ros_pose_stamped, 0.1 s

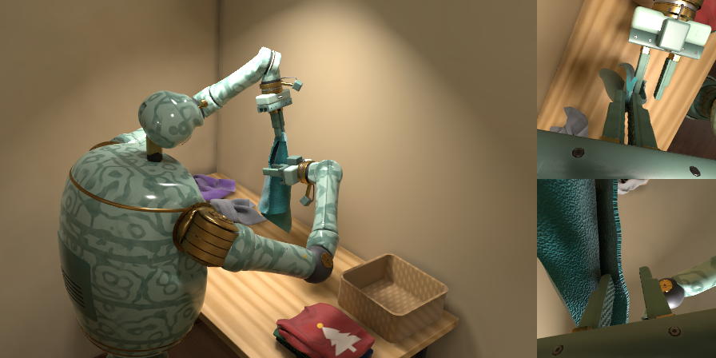R 501 60 343, -19 95 -25, -98 -19 0, 30. L 542 77 450, 7 -28 -96, -98 -20 -1, 6. Base. Camera -548 -1109 1041, 60 68 -42, 76 -64 6
right_pose: {position: {x: 0.5009, y: 0.0600, z: 0.3428}, orientation: {x: -0.612, y: 0.501, z: 0.472, w: 0.390}}
right_gripper: {position: 0.0304}
left_pose: {position: {x: 0.5417, y: 0.0775, z: 0.4501}, orientation: {x: 0.767, y: -0.625, z: 0.118, w: 0.087}}
left_gripper: {position: 0.0056}
base: {forward: 0.0000, left: 0.0000, turn_left: 0.000}

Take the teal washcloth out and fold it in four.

right_pose: {position: {x: 0.4981, y: 0.0611, z: 0.3313}, orientation: {x: -0.612, y: 0.501, z: 0.472, w: 0.390}}
left_pose: {position: {x: 0.5418, y: 0.0776, z: 0.4501}, orientation: {x: 0.767, y: -0.625, z: 0.118, w: 0.086}}
left_gripper: {position: 0.0071}
